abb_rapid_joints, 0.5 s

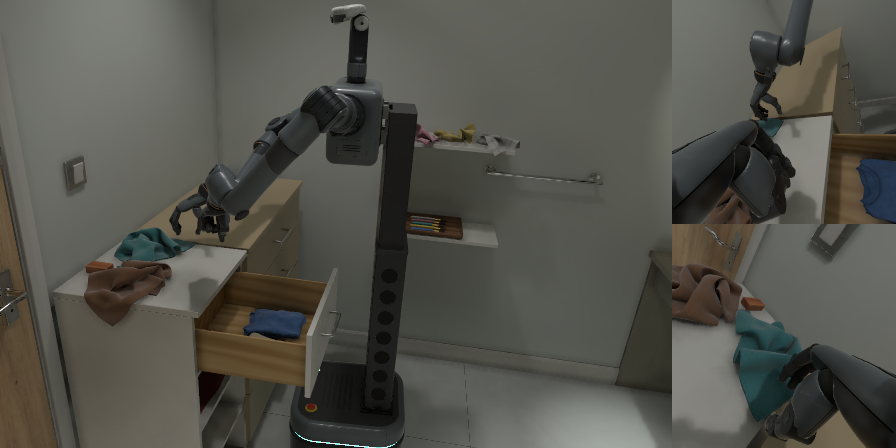R joints 61 6 -88 67 21 -57 84, 583 170 1006, 6 2 -100, 97 24 6, 47, tips 17 15 124, 26 78 125, 6 79 125, -15 79 121. L joints 53 108 -102 108 -19 29 80, 408 383 1084, -3 -1 -100, -62 79 1, 0, tips 23 -44 81, 23 -47 124, 6 -44 75, -13 -40 67. Torso joints 885. Base. Camera -30 1776 1735, 6 -92 -38, -99 -9 5
T_ROB_R: MoveAbsJ [61.4,6.5,-87.9,67.0,21.2,-57.1,84.4], vmax, fine, tool0;
T_ROB_R: g_MoveTo 46.9;
T_ROB_R: Set_thumb [16.9,15.1,123.5];
T_ROB_R: Set_index [26.4,78.4,124.5];
T_ROB_R: Set_middle [5.6,78.5,124.6];
T_ROB_R: Set_ring [-15.4,78.8,120.8];
T_ROB_L: MoveAbsJ [53.3,108.4,-101.9,108.3,-18.9,29.3,79.5], vmax, fine, tool0;
T_ROB_L: g_MoveTo 0.0;
T_ROB_L: Set_thumb [23.2,-43.7,80.7];
T_ROB_L: Set_index [23.5,-47.2,123.9];
T_ROB_L: Set_middle [5.6,-44.1,75.5];
T_ROB_L: Set_ring [-13.1,-40.4,67.3];
Set_torso [884.8];
Set_base [0.0,0.0,0.0];

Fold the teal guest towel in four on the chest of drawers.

T_ROB_R: MoveAbsJ [61.8,1.1,-89.9,58.4,21.3,-53.3,86.0], vmax, fine, tool0;
T_ROB_R: g_MoveTo 46.7;
T_ROB_R: Set_thumb [17.0,14.8,123.5];
T_ROB_R: Set_index [26.1,78.6,124.5];
T_ROB_R: Set_middle [5.6,78.6,124.6];
T_ROB_R: Set_ring [-15.2,79.0,120.8];
T_ROB_L: MoveAbsJ [54.8,107.2,-100.7,108.5,-20.3,23.2,87.5], vmax, fine, tool0;
T_ROB_L: Set_thumb [23.7,-43.9,80.6];
T_ROB_L: Set_index [23.5,-46.4,123.9];
T_ROB_L: Set_middle [5.6,-44.0,75.4];
T_ROB_L: Set_ring [-13.4,-40.3,67.2];
Set_base [0.1,0.0,0.0];
